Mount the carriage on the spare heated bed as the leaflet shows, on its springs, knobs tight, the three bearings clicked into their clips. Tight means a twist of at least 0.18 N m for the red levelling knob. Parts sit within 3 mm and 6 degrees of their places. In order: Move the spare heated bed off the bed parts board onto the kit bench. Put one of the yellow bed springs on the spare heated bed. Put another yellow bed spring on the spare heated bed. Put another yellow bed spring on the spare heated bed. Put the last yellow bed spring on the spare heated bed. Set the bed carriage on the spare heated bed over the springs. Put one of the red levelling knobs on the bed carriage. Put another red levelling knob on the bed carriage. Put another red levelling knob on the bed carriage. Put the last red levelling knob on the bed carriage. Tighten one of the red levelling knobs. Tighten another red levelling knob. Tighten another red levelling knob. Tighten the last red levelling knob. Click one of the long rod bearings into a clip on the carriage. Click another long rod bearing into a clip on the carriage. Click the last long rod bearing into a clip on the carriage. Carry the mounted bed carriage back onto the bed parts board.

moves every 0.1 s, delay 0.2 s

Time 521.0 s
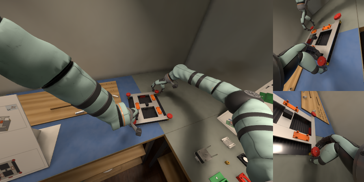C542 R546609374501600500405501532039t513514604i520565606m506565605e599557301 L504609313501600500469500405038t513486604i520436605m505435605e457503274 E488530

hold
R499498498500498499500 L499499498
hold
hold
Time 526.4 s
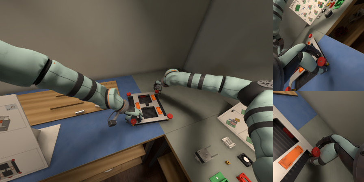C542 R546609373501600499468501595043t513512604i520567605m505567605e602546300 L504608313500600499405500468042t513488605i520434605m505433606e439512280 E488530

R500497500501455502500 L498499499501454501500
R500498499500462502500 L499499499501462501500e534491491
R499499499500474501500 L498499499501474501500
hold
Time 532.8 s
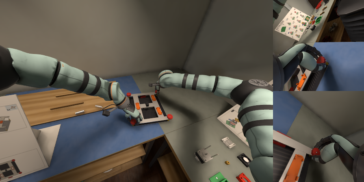C542 R546609373500600500517500599023t511521604i521555605m506557605e598546302 L504609313500600500403500526022t514478604i520443605m504443605e440519283 E488530

R499497499500509500500 L500498498500509500500
R499498498500506499500 L500498499500506500500t495471487m501514494
hold
hold
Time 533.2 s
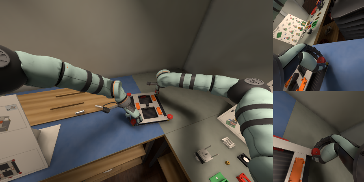C542 R546609373500600500529500596023t512521604i521555605m506557606e596546304 L504609312500600500408500538022t515478604i521443605m504443605e441521284 E488530

Rt502523492i498489497m499486495 Lt497478492i498511497m501510496
Rt495501500i500499500m500496499 Lt498492498i499504499m500504499
Rt495481506i502507502m500506502 Lt500501500i500499500m499500500
Rt496481505i501508501m500507501 L499498499i500499500m499499500
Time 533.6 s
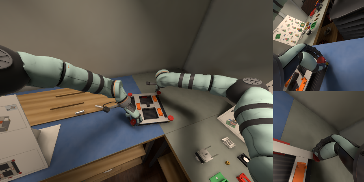C542 R546609373501600500531499595000t523541597i519547603m505551604e595546304 L504609312500600499408500540022t515478604i521443605m504443605e442521284 E488530

Rt498486503i501507501m500506501 Lt499501500i500499500m500498500
Rt498490501i500507500m500506500 Lt499502500i500498500m500497500
Rt496488501i500511501m500510500 Lt499506500i499495500m500494500
R500498499t496490501i500511501m500508500 Lt498510500i499491500m501491500
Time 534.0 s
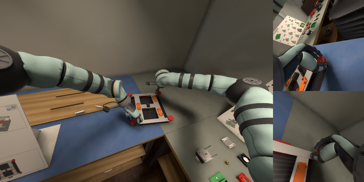C542 R546609373500600500531500595021t518523603i520554604m505558605e595546304 L504609312500600500408500540026t516480604i522441605m503441605e442521284 E488530

Rt496493501 Lt498507500i499493500m501494500
Li499496500m502497500
hold
Rt499500500 Lt499500500
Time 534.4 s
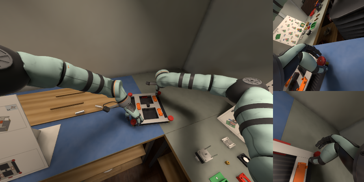C542 R546609373500600500531500595042t514512605i520566606m505567605e595546304 L504609313500600500408500540042t514488605i521433606m504433605e442521284 E488530

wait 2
R502498496
R505498493
R506498493
R505498493500499500500
